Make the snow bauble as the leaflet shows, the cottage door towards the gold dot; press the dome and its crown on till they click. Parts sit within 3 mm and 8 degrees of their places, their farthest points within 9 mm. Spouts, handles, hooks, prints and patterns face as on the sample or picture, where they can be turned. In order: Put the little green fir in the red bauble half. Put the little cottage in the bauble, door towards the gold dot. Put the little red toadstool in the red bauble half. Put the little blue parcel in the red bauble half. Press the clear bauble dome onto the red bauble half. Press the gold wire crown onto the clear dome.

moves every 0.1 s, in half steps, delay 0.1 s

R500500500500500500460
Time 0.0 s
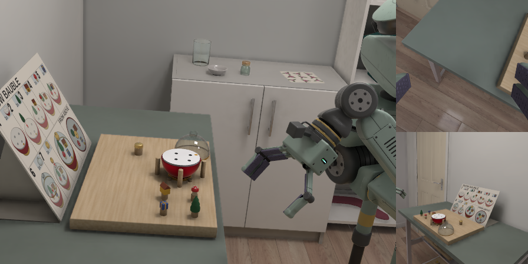C523 R543629471437575478453486587120e640647462

R497498508501500496460e500478500
R489492518500498490460
R480486535499496484460e492404501
R471482552500494478460e486360512
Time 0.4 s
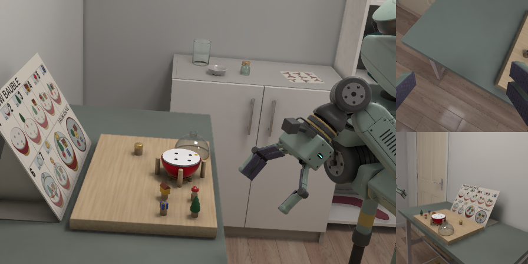C523 R541628474441578477451489587107e640643462

R465480565498492473460e465350516
R459480576498492475460e432366517
R458482580499492480460e420392517
R459484584498492486461e401426510
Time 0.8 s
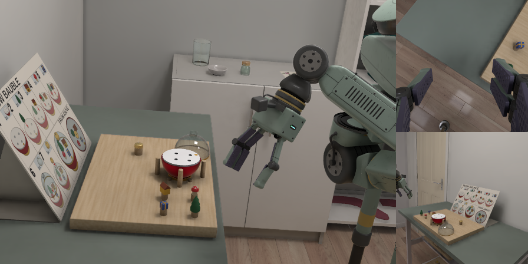C523 R533624488458587473445499584071e632614464

R464488581499494492500e389470499
R467494574503496496500e395494496
R474496558504498501500e425498499
R483496540504498503500e453502500
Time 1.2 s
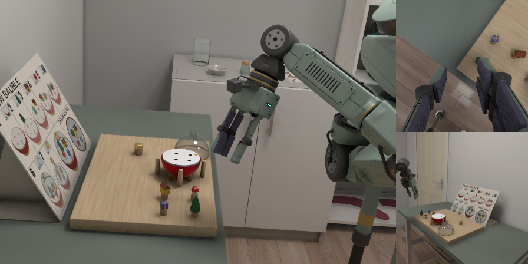C523 R526622504464589472442502581036e610604465

R490498525504500503500e472504499
R493500515
R497500508
hold
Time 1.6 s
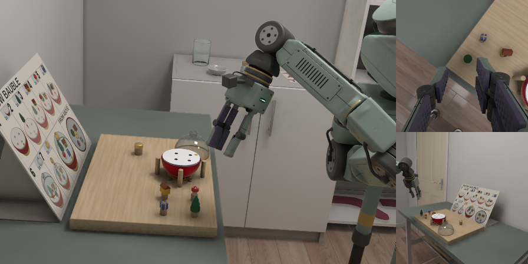C523 R524621509463589473441500581036e603604466

hold
R498502500
R490510496
R479522492502500498500
R467542488503500496500
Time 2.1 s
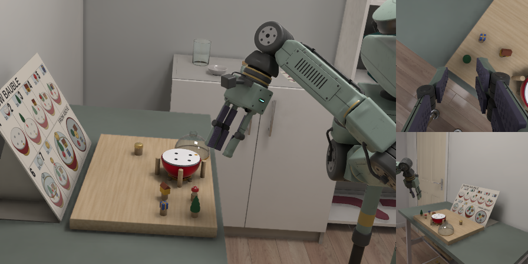C523 R523622509463589473441500581036e602604466

R458560487503502494500
R460572487503502494500e482532489
R469574491505502497500e490532490
R485560495502500498500
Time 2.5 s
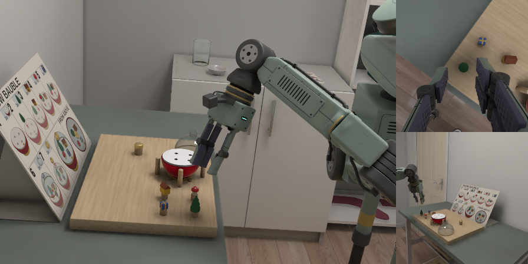C523 R515634507466591476442500582036e598610464

R494546497502500498500
R498528500
R500516500
hold
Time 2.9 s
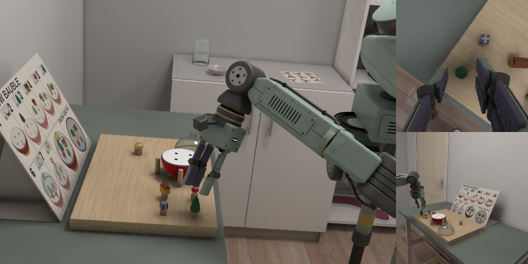C523 R513644506468592477442500582036e597615462

hold
hold
R500512498
R500524498
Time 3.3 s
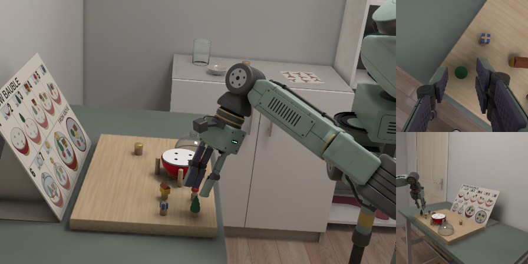C523 R513645506467592477442500582036e597615462

R500530498
R500528498e505510497
R500524500e505508497
R500522500e502506498
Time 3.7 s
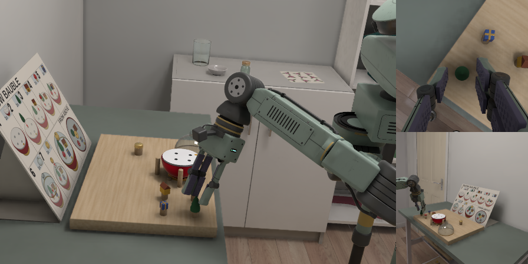C523 R513650506467592477442500582036e597618461

R500514500
hold
hold
R500500500500500500472
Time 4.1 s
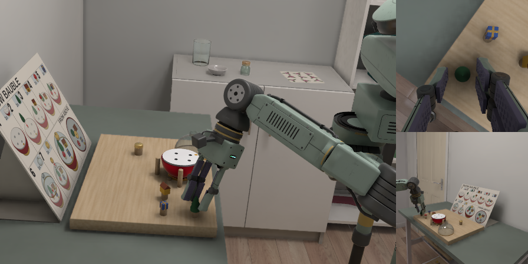C523 R513653505467592477442500582036e598619461

hold
hold
hold
hold
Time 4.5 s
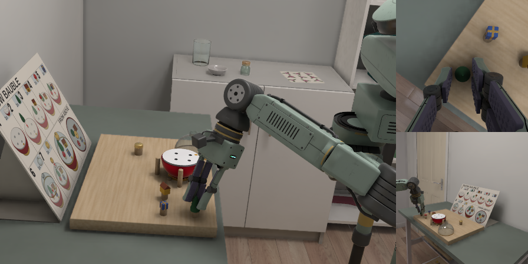C523 R513653505467592477442500582021e598619461

hold
hold
hold
hold
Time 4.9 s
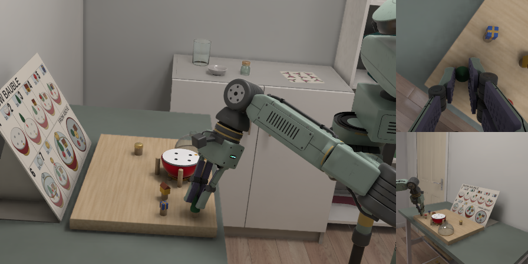C523 R513653505467592477442500582016e598619461

hold
hold
hold
R500490500
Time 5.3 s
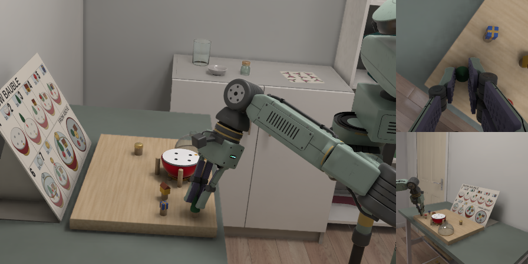C523 R513653505467592477442500582016e598619461

R500478502
R496466513
R493458527498502500500
R485454550
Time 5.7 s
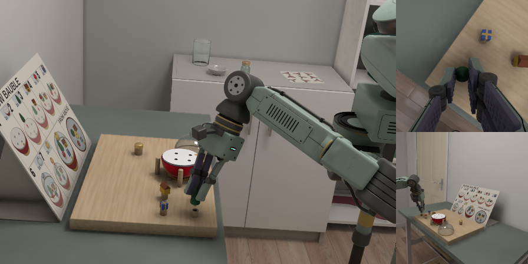C523 R512648507467592477442500582016e597617461

R479456574500502500500e442448533
R475464587e434446540
R474470591500502500500e432452543
R474476593e429458547
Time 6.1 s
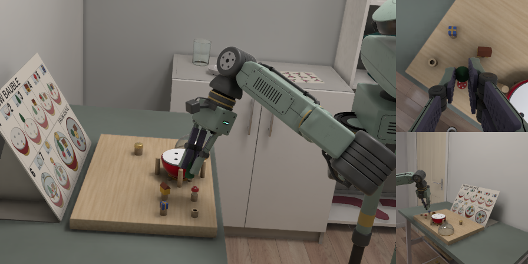C523 R508639523468592477443501582016e585607468

R474482595502502500500e432460551
R474490591e438466552
R478500581502502502500e433490545
R484512558e439520526
